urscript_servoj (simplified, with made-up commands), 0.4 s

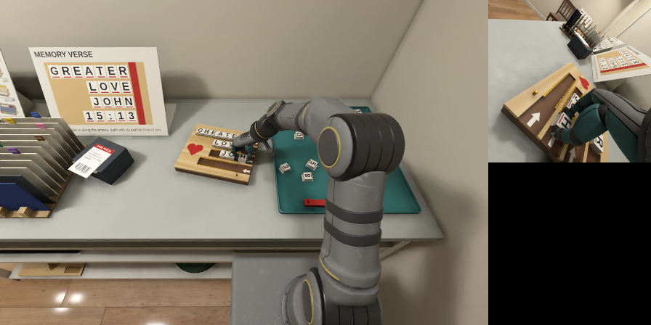R joints 2 31 12 99 42 44 -98, 492 165 38, 0 0 -100, 23 97 0, 13, tips 13 20 105, 13 53 105, 6 37 53. Torso joints 449. Base. Head 0 53. Camera 14 159 633, 61 0 -79, 0 -100 0
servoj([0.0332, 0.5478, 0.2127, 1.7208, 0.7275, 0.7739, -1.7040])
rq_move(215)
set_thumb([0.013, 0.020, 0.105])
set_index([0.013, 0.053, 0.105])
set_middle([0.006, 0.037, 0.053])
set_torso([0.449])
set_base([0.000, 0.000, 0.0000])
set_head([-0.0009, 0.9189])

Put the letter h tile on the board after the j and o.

servoj([-0.0152, 0.5769, 0.2169, 1.6764, 0.7136, 0.7538, -1.6486])
rq_move(255)
set_thumb([0.014, 0.033, 0.102])
set_index([0.015, 0.042, 0.101])
set_base([0.000, 0.000, 0.0001])
